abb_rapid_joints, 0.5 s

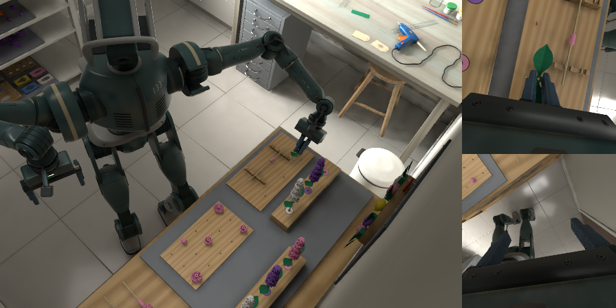R joints -2 122 31 117 -49 97 -141, 313 -314 385, 0 0 -100, 0 -100 0, 110. L joints 101 91 -126 76 -51 69 -101, 356 533 64, 15 -48 -86, -96 -30 0, 11. Torso joints 375. Base. Camera 980 -279 1369, -46 35 -82, 51 85 8
T_ROB_R: MoveAbsJ [-1.7,121.8,30.6,116.6,-48.9,97.3,-141.3], vmax, fine, tool0;
T_ROB_R: g_MoveTo 110.0;
T_ROB_L: MoveAbsJ [101.2,90.7,-125.5,76.1,-51.3,69.0,-101.3], vmax, fine, tool0;
T_ROB_L: g_MoveTo 11.2;
Set_torso [375.5];
Set_base [0.0,0.0,0.0];

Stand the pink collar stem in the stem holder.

T_ROB_L: MoveAbsJ [97.6,84.7,-127.1,69.2,-44.8,67.4,-105.6], vmax, fine, tool0;
T_ROB_L: g_MoveTo 8.8;
Set_base [-0.2,0.0,0.0];
